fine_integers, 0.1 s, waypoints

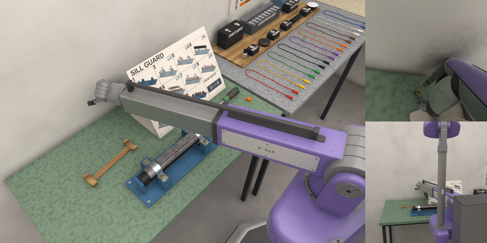R 881 78 39, -16 -24 -96, 73 -68 5, 7, tips 15 29 122, 16 66 123, 6 36 87, -9 31 78, -18 32 70. Base. Camera 97 571 929, 45 -48 -75, -75 -66 -2
88085,7829,3895,27185,11809,-3587,727,1523,2871,12172,1581,6557,12273,615,3640,8666,-871,3121,7838,-1839,3245,7021,0,0,0

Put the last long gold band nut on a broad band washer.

88026,7358,2872,27147,11830,-3604,736,1535,2864,12170,1579,6476,12232,617,3632,8666,-884,3138,7727,-1760,3211,6975,24,55,0
